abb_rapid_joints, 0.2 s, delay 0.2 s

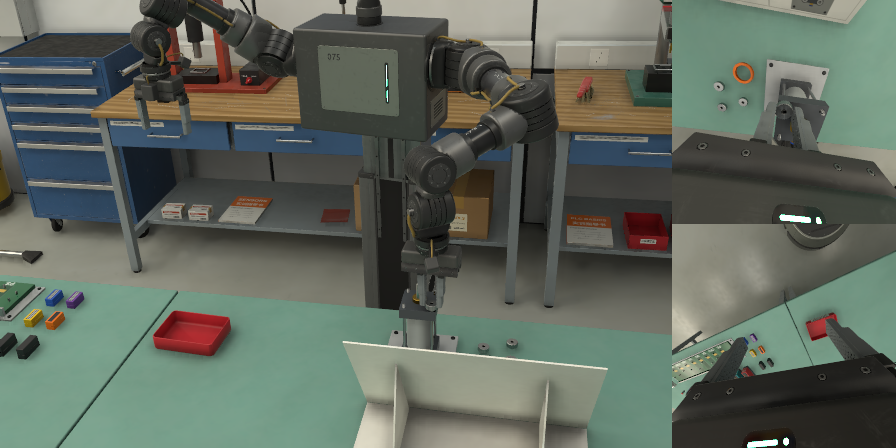R joints 145 43 -132 114 -75 34 151, 453 -358 428, 0 0 -100, 0 100 0, 110. L joints 95 38 -110 85 -73 5 144, 568 340 171, 0 0 -100, 11 -99 0, 23. Torso joints 802. Camera 1760 750 1018, -79 -41 -47, -43 90 -6
T_ROB_R: MoveAbsJ [145.0,43.3,-132.2,114.0,-75.1,33.9,150.5], vmax, fine, tool0;
T_ROB_R: g_MoveTo 110.0;
T_ROB_L: MoveAbsJ [94.7,38.5,-110.2,85.4,-73.1,4.9,143.5], vmax, fine, tool0;
T_ROB_L: g_MoveTo 23.0;
Set_torso [801.6];

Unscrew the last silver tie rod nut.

T_ROB_L: g_MoveTo 38.0;
